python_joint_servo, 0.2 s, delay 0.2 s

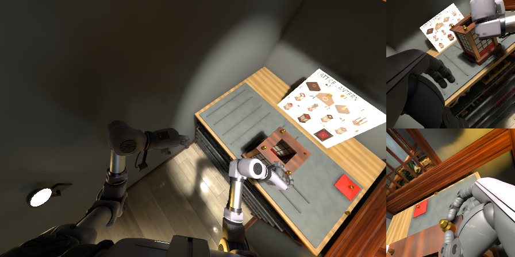R joints -14 -9 111 -72 -96 171, 302 -410 246, 51 -75 -42, -86 -47 -22, 8, tips 15 29 108, 22 58 110, 5 45 63, -12 42 56, -28 39 51. L joints 4 14 131 -124 100 153, 330 89 323, -5 -18 -98, -51 85 -13, 63, tips 15 -7 124, 24 -86 126, 5 -86 126, -11 -40 66, -27 -38 59. Torso joints 642. Base. Camera 215 7 879, 36 5 -93, 13 -99 0
right.servo_j([-0.240, -0.164, 1.930, -1.253, -1.678, 2.982])
right.gripper.move(0.008)
right.move_thumb(0.015, 0.029, 0.108)
right.move_index(0.022, 0.058, 0.110)
right.move_middle(0.005, 0.045, 0.063)
right.move_ring(-0.012, 0.042, 0.056)
right.move_little(-0.028, 0.039, 0.051)
left.servo_j([0.062, 0.253, 2.284, -2.169, 1.748, 2.675])
left.gripper.move(0.063)
left.move_thumb(0.015, -0.007, 0.124)
left.move_index(0.024, -0.086, 0.126)
left.move_middle(0.005, -0.086, 0.126)
left.move_ring(-0.011, -0.040, 0.066)
left.move_little(-0.027, -0.038, 0.059)
torso.move(0.642)
base.move(0.000, 0.000, 0.000)

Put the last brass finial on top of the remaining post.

right.servo_j([-0.145, -0.157, 2.024, -1.240, -1.822, 2.842])
right.gripper.move(0.022)
right.move_thumb(0.016, 0.021, 0.108)
right.move_index(0.023, 0.070, 0.110)
right.move_middle(0.005, 0.044, 0.071)
right.move_ring(-0.012, 0.040, 0.063)
right.move_little(-0.027, 0.038, 0.057)
left.gripper.move(0.064)
